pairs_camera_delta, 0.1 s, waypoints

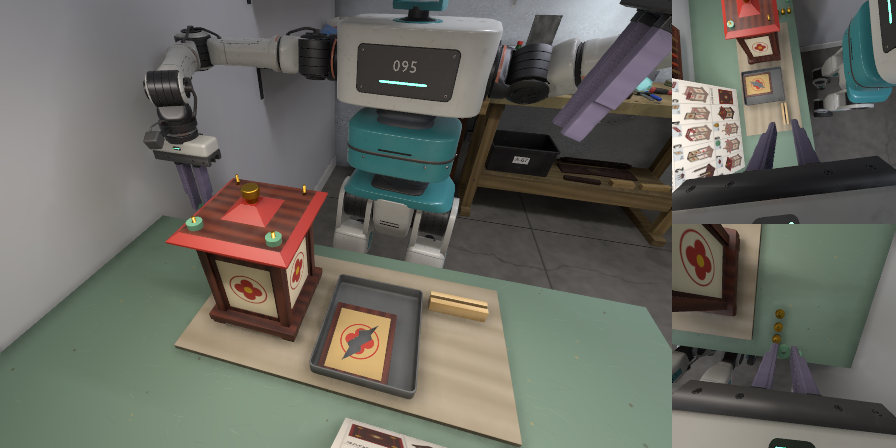R -314 -46 734, -1 79 62, -96 -17 20, 23. L 296 -126 390, -30 69 65, 26 -60 76, 28. Base. Camera 552, 1 -78 -62

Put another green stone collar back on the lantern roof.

R: position x=+57 y=-62 z=-87 rotation rx=+0.0 ry=+0.4 rz=+0.2 grip=-6 | L: position x=-1 y=+0 z=+0 rotation rx=-0.2 ry=+0.0 rz=-0.1 | base forward=+0 left=+0 turn_left=+0.0
